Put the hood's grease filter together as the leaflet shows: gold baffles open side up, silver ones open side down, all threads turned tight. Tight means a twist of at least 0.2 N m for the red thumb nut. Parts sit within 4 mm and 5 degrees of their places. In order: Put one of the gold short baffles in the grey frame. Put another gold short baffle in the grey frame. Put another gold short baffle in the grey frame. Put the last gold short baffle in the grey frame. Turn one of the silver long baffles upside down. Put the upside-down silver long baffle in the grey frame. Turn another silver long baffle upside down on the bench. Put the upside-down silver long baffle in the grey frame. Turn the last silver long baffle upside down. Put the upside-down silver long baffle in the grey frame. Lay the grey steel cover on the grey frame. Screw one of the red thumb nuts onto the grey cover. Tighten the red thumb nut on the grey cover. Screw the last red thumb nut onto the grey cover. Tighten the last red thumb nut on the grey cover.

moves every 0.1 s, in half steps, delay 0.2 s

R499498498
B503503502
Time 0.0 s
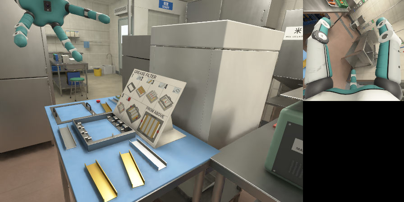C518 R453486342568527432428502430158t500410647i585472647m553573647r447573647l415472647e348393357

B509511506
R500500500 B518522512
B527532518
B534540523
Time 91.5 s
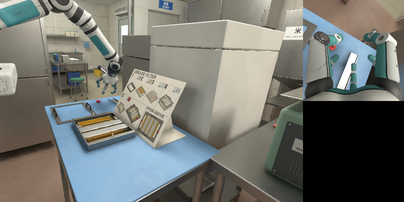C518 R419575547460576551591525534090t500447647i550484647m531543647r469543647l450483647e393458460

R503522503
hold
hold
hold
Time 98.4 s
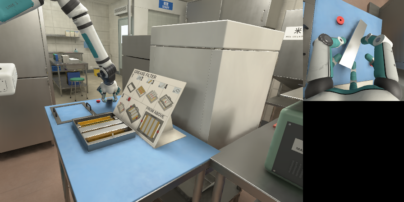C518 R431582517485576563598520499071t500457646i541486647m525535647r474536647l458486647e396446445

R500522497r500494498
R499508498
hold
Rr500494499l504506498
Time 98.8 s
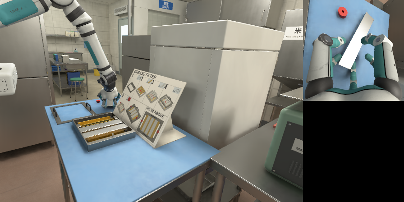C518 R431590516485576563598520499071t500457646i541486647m525535647r474536647l458486647e400453447

R500498497
Rt500498500i502499500m501502500r499495499l502505498
R499498498t500494500i505498500m504505500r496498499l497504499
R500496500t500491500i508497500m505507500r493502499l493502499
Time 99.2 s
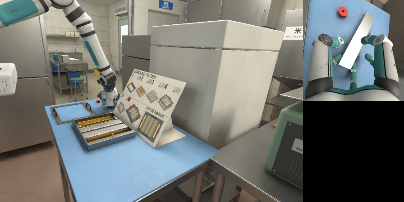C518 R431591516485576563598520499071t500457646i541486647m525535647r474536646l459486646e400453447

R498494501i507498500m505506500r493503500l491502500
R498492501i505499500m503504500r494504500l492501500
R497494500r496504500l494500500
R498494501r497503500l495499500
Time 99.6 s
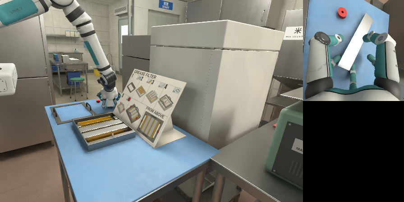C518 R431590517486576563598520499086t500448646i548484647m530541647r469539646l452487646e400453447

R498494501r499503500
R500492500r501502501l498497501
R499494498r503501501l502497501
hold
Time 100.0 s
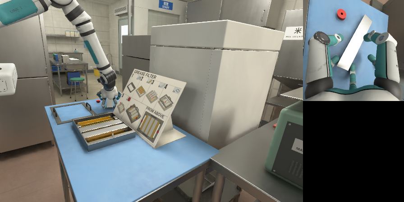C518 R431589518486577563598520499090t500447646i550484646m531542647r466542646l447487646e399452448

hold
hold
R498486501l501500500
R496476511496500501500
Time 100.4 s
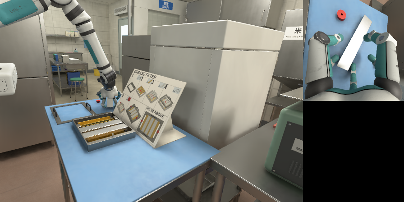C518 R430589518486576563598520499090t500447646i550484646m531542647r468543647l449484647e399452447

R488482544486498499500
R482496578476498497500
R480508588475500495500
R482514575479502491500
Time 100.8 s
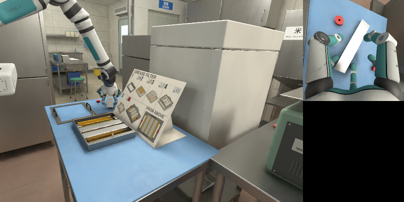C518 R429586524485581557598519498090t500447646i550484646m531542647r469543647l449484647e396450449

R489518546486502493500
R494520518
R498514501
hold
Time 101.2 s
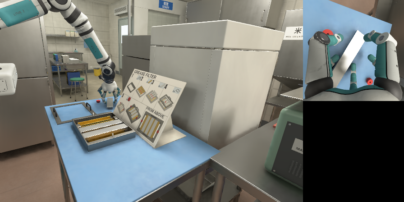C518 R426590538489588546599514495090t500447646i550484646m531542647r469543647l449484647e390455460

hold
Rt500502500i498500500m499499500r501499500l501501500
R499498496t500505500i495501500m497496500r503496500l505502500
R500500494
R502500493t500505500i495502500m497496500r503496500l505502500
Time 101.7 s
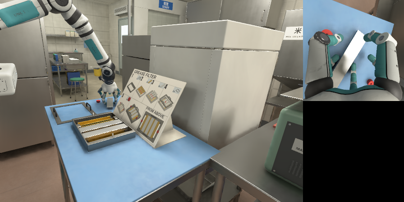C518 R426591538489588546599514495088t500448647i549484647m531542647r470542647l451484646e390456461

R501498492t500505500i495502500m497496500r503496500l505502500
R501498492t500505500i495502500m497496500r503496500l504501500
Rt500502499i496501499m497497499r502496499l504501499
Rt500502499i496501499m497497499r502496499l504502499
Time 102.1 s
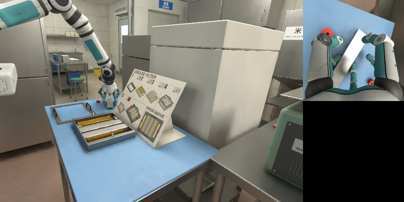C518 R426592537489588546599514495074t500456647i543486647m527537647r474537647l457486647e391456460

Rt500504500i495502499m497495499r503494499l506503499
Rt500504500
hold
Rt500497500i503499501m502503501r498499500l499502500
